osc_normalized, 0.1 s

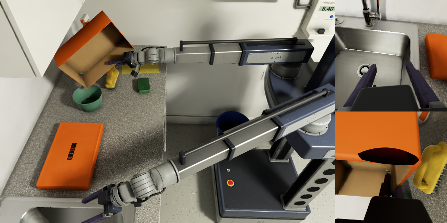R 924 -165 173, 90 -23 -36, -41 -24 -88, 2. L 888 554 120, 80 12 -59, 21 -97 8, 60. Camera 620 862 945, 1 -68 -74, -100 -2 1

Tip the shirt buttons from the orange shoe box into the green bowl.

[-0.013, 0.021, 0.013, -0.042, -0.008, -0.017, 1.00, 0.000, 0.000, 0.000, 0.000, 0.000, 0.000, -0.51]
